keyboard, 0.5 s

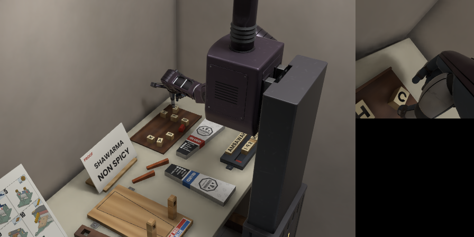R -17 1092 1621, 0 100 0, 30 0 95, 25, tips 12 13 104, 12 65 105, 5 36 62, -9 33 56, -18 32 50. Base. Camera 1151, 0 59 81, 100 1 0

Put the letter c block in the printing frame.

> f1 w1
